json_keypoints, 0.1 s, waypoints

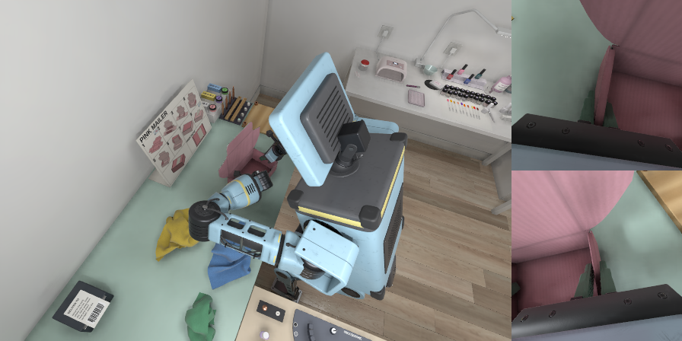R 449 -177 50, 54 0 -84, -2 -100 -1, 13. L 451 31 19, 51 -2 -86, -3 -100 1, 9. Base. Camera 145 529 1037, 24 -51 -82, -85 -52 8
{"right": {"points": [384.0, -176.4, 151.4, 449.3, -160.6, 50.6, 448.5, -193.1, 50.2]}, "left": {"points": [389.9, 33.7, 121.8, 450.9, 16.5, 18.9, 451.9, 45.6, 18.7]}, "base": [0.0, 0.0, 0.000]}

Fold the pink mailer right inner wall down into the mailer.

{"right": {"points": [385.9, -177.8, 143.0, 450.3, -155.6, 41.5, 449.3, -202.1, 41.4]}, "left": {"points": [389.2, 35.1, 113.6, 453.2, 14.6, 12.6, 454.6, 50.7, 12.6]}}
